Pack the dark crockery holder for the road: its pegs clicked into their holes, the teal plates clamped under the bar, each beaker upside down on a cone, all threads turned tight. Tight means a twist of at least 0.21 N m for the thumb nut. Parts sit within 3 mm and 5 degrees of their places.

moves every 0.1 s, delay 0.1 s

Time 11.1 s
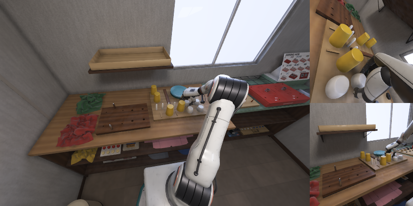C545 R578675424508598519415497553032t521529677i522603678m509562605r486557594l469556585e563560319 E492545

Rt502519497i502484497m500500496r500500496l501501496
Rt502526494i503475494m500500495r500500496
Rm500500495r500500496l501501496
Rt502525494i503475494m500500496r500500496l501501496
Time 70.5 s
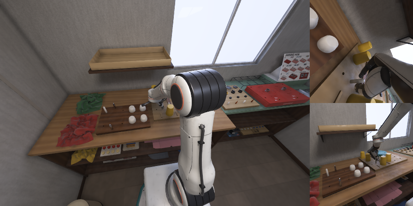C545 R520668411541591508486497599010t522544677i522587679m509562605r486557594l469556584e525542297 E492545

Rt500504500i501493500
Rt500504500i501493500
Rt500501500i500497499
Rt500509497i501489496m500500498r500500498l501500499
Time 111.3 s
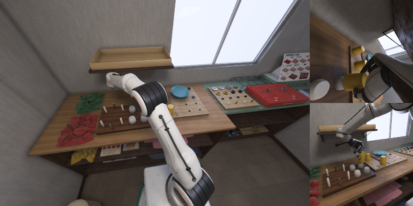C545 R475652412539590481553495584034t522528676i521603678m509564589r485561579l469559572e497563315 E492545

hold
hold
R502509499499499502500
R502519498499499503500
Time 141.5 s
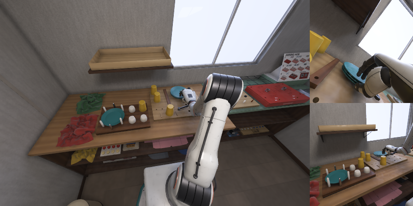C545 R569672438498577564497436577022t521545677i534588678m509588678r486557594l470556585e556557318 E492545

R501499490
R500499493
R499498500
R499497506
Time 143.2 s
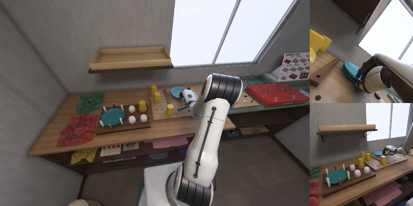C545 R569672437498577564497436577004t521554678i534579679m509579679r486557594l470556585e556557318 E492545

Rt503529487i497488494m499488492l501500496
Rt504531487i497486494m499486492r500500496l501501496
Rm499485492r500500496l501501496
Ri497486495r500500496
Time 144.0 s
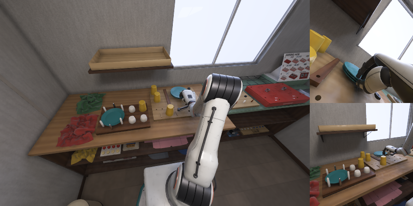C545 R569672437498576564497436576001t521557676i533578678m509579678r486557585l470557577e556557319 E492545

hold
Rr500501497l500501497
R500498499500500500500
R500494499501500500500r500502498
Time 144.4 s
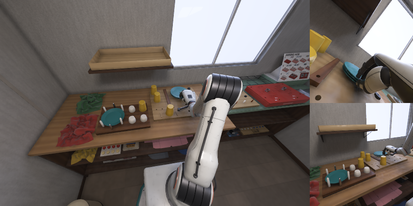C545 R569672437498576564497436576001t521557676i533578678m509579678r486558581l469559574e556557319 E492545

R500489499503500500500
R500487499505500500500
R500487499508500501500t503529488r499502499
R500486499512500501500
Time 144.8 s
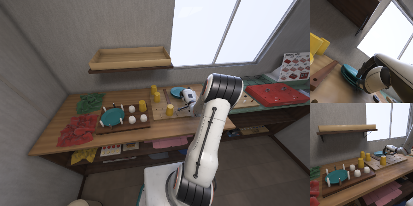C545 R569668437498573568497432573000t521558676i533578678m509579678r486560580l469559572e556557318 E492545

R500484499516500501500
R500483499519500501500
R500482500519500501500t503525489i497484493m498484492
R500481501516499500500
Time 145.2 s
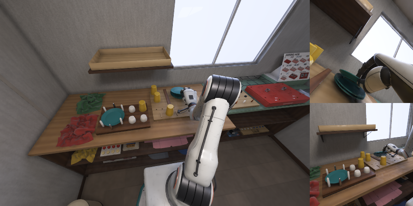C545 R569661438497557582498418557000t521560675i534579678m509579678r485561579l469559572e558561322 E492545

R498479501512499500500
R494480499508500501500
R487482495
R473483489
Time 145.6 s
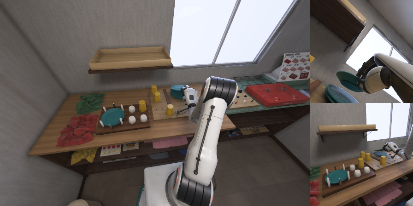C545 R568652439496542591499409542000t521561675i534579678m508580679r485561579l469559572e559563324 E492545

R460481483501501500500
R453482480
R451484479500502499500t504523490m499483490
R450487479
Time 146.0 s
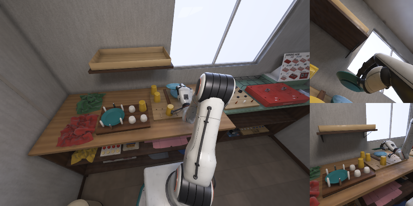C545 R553645433498541591499409541000t521561675i534579678m508580679r485561579l469559572e549555318 E492545

R450489478501501500500
R450490477501501500500
R450491477501501500500
R449492476501502500500
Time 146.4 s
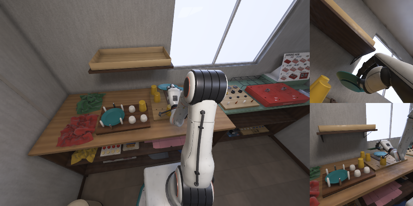C545 R531640424501541591500409541000t521560675i534579678m508579678r485561579l469559572e536549311 E492545

R450494476
R451495476500501500500
R451496476500502500500
R449497475501502500500
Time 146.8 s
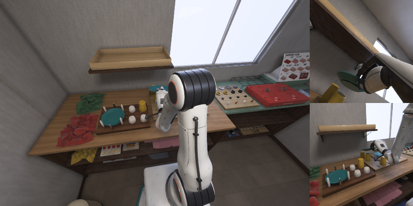C545 R510637414503541591501409541000t521560675i534579678m508579678r485561579l469559572e523546304 E492545

R450498475501501500500t503523491i496483493m499483491
R451500475500501500500
R450500475500502500500
R449501475
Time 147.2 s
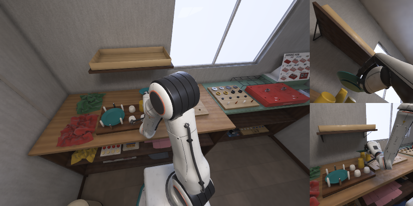C545 R488637403506541591503409541000t521560675i534579678m508579678r485561579l469559572e511546298 E492545

R451502475500501500500
R451503474500501500500
R450504474500502500500
R451504475
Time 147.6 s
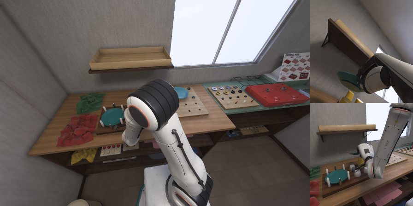C545 R467638392509541591504409541000t521560675i533579678m508579678r485561579l469559572e499548293 E492545

R451504475500501500500
R451504475500501500500
R451504475500501500500
R451504475500501500500t504522492m500482490
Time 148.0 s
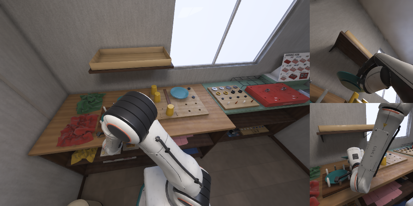C545 R445640382512541590506409541000t521560675i533579678m508579678r485561579l469559572e486554288 E492545

R451503475500501500500
R451503476500501500500
R454503477500501500500
R463503481500501500500
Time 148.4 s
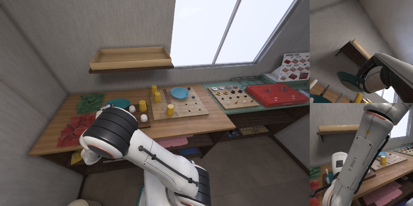C545 R424642371515541590507409540000t521560675i534579678m509579678r485561579l469559572e475562282 E492545

R475502487
R488501494
R496499498
hold
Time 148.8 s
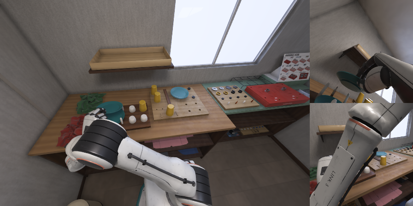C545 R411643366517541590507409540000t521560675i534579678m509579678r485561579l469559572e468568279 E492545

hold
hold
R502499500501500500500
R501505500
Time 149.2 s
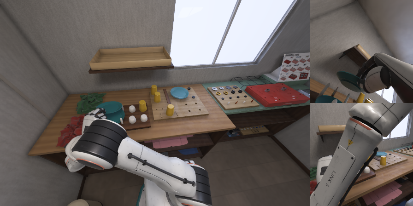C545 R411643366516541590507409541000t521560675i534579678m509579678r485561579l469559572e469568279 E492545

R501515500
R501523500501500501500t503521492i496482493
R501527500
R501525500500500501500
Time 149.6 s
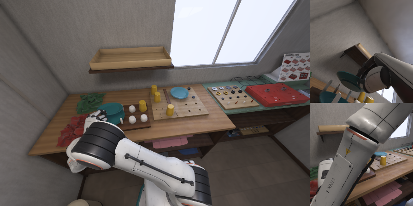C545 R411649366516541590507409540000t521560675i533579678m509579678r485561579l469559572e465572280 E492545

R501521501497500501500
R501516501494500501500
R501513501492500501500
R501511499491499502500
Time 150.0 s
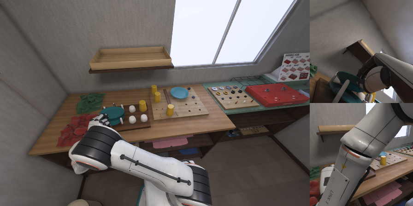C545 R411660366516545588509411544000t521560675i533579678m509579678r485561579l469559572e462577280 E492545

R501511498489499502500
R501510497488500502500
R500509498487500502500
R501509499488500502500
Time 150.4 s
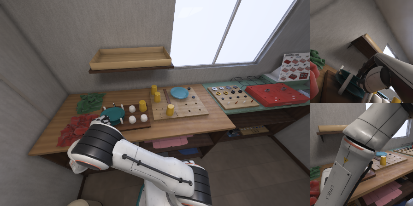C545 R411666365514558580511418557000t521559676i533578678m509578678r485561579l469559572e464574280 E492545

R502507501489500502500
R502505501492500502500
R501501502496500501500t504525490
hold
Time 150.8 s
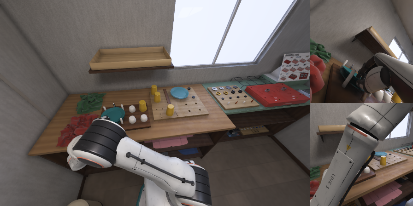C545 R411670365512569571513428568000t521557676i532577678m509577677r485561579l469559572e467570280 E492545

hold
hold
R502498500499500500500t502514495i499493497m499493496
Rt500501500i500501500m500499500
R501498500t500499500m500501500
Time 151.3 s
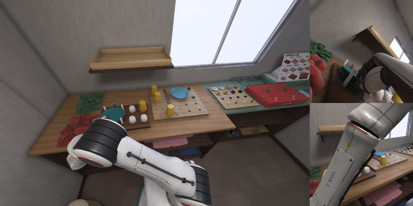C545 R411670365512570570513429569000t521556677i532577678m509577677r485561579l469559572e468569280 E492545

R501498499t500499500i500502500m500502500
R500497498t500499500i500502500m500502500
R500496497t500498499i500503500m500503500
R500494495t501495499i500504500m500505500r500498505l501498503
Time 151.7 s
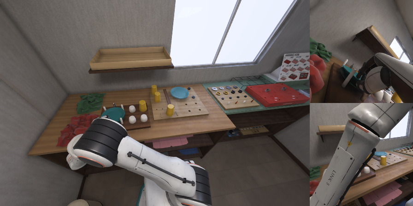C545 R411670365513571570513429569004t520554677i533579678m509579677r485561579l469559572e468569280 E492545

R500492493t501495499i501504500l501496505
R500485492t501496500m500503501r500497510l500499506
R500478491t500499501r500499506l501499504
R500471493r500500505
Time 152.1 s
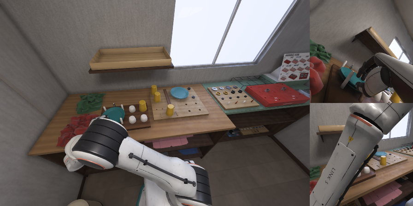C545 R410666362512570570513429569014t521548676i533583678m509584677r486559585l469556577e470566278 E492545

R500468495t500501500r500500503l501500502
R501472498r500500503l500500502
R501480499r500500503l500500502
R501489500r500500502l500500502
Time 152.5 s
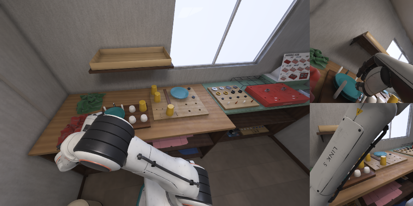C545 R410654360512571570513429569014t521549677i533584678m509584678r486558591l469556581e476560276 E492545

Rr500499502l501500502
Rl501500502
hold
Rl501499502
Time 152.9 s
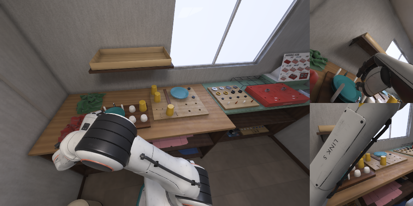C545 R410651360512571570513429569014t521549677i533584678m509584678r486557594l470556583e477559276 E492545

hold
R501499501
hold
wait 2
R505502511499499501500
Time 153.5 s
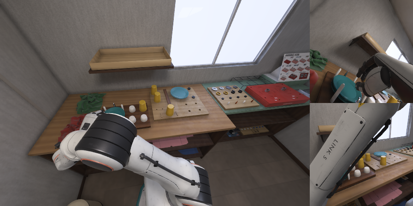C545 R410651360513571570513429569014t521549677i533584678m509584678r486557594l470555585e477559276 E492545

R508504525497499501500
R512505540495500501500
R514504549493499501500
R515504554492499502500
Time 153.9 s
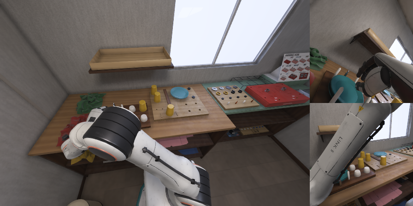C545 R413653373512574566513433573014t521548677i533584678m509584678r486557594l470555585e479558281 E492545

R514503555492499502500
R512505555492499502500
R512508554492500502500
R513512554493500503500
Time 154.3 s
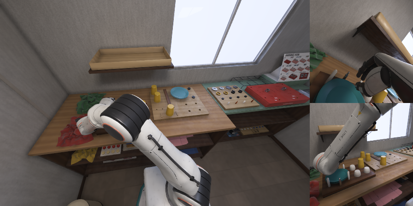C545 R418657396510583555514444581014t521548677i533584678m509584678r486557594l470555585e483558291 E492545

R513513552493500503500
R512512539495500502500
R510511528497500502500
R506514513
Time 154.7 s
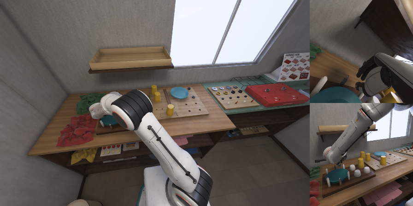C545 R423663415509588546516453587014t521549677i533584678m509584678r486557594l470555585e485562302 E492545

R503517503500499501500
R501515498
R501511498
R500506497
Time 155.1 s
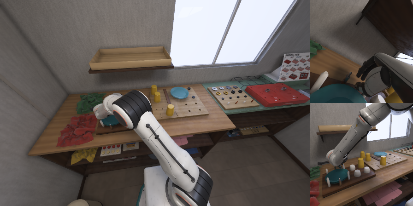C545 R424670417508589546516453587014t521549677i533584678m509584678r486557594l470555585e484565306 E492545

R500502496
R500500495
R500500495
hold
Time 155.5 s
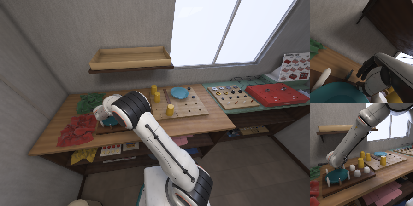C545 R424671416507588546516453587012t521550676i533584678m509584678r486557594l470555585e483566306 E492545

Rt500497501
R501498501
R502496504t500496501
R503492504
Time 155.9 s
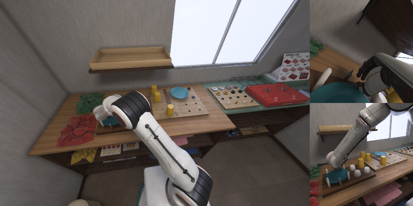C545 R424671416508589546516453587013t521549677i533584678m509584678r486557594l470555585e483566305 E492545

R503486502t500499500
R502475501t500501500
R501468500
R501468500
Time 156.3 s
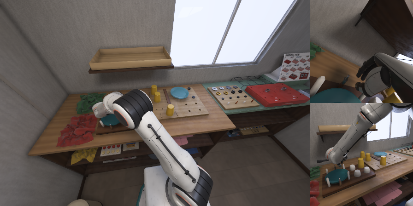C545 R424663417507588546516453587015t521548677i533584678m509584678r486557594l470555585e485564305 E492545

R502476499
R502486500
R501495500
hold
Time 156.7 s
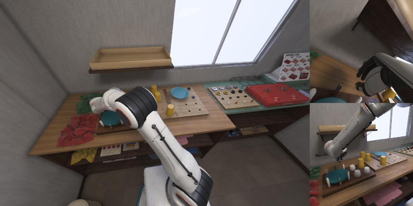C545 R424655417507589546516453587014t521549677i533584678m509584678r486557594l470555585e488560302 E492545

hold
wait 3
R501498498
hold
hold
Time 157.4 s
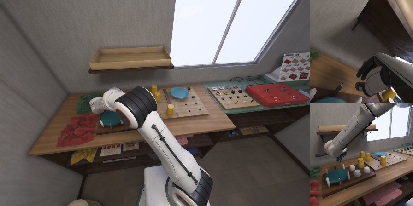C545 R424655417508588546516453587014t521549677i533584678m509584678r486557594l470555585e488560302 E492545

hold
R499500489
R495502477
R491502462
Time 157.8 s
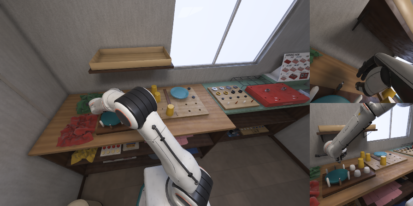C545 R423656414507589546516454587014t521549677i533584678m509584678r486557594l470555585e488559301 E492545

R488502453
R488502448500501499500
R489503447
R489505448
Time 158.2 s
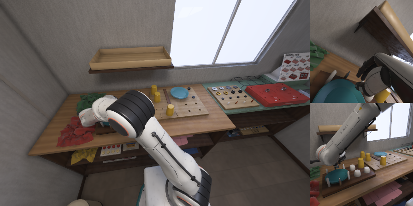C545 R418657394508588547516453587014t521549677i533584678m509584678r486557594l470555585e486556293 E492545

R489509447
R489511448
R489512449
R492510461
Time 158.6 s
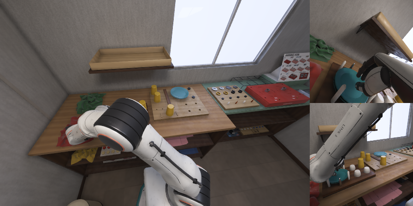C545 R413661372508588547516452586014t521549677i533584678m509584678r486557594l470555585e484555285 E492545

R494510472
R497513487
R499517496
R501516501
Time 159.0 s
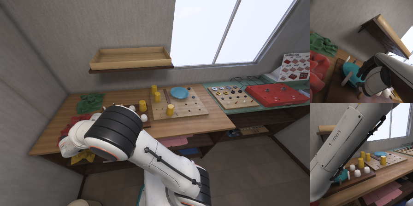C545 R410666362508588547516453587014t521549677i533584678m509584678r486557594l470555585e480557280 E492545

R502512502
R502506502
R501501503
R501499503
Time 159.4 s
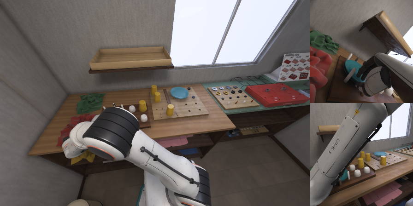C545 R410671363508588546516453587014t521549677i533584678m509584678r486557594l470555585e477559281 E492545

R502499503
R502500502
hold
R501498497
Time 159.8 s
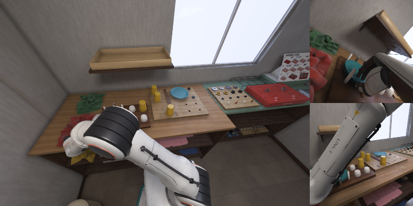C545 R410671364508588546516453587014t521549677i533584678m509584678r486557594l470555585e477560282 E492545

R500496495
R500492495
R500486496
R501476498
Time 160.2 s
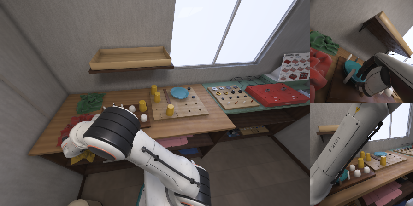C545 R410669363508588546516453587014t521549677i533584678m509584678r486557594l470555585e478559281 E492545

R501469499
R501470499
R500477499
R500486500
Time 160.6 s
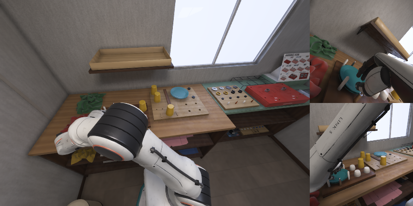C545 R410657362508588546516453587014t521549677i533584678m509584678r486557594l470555585e483554279 E492545

R501495500
hold
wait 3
R501500500
hold
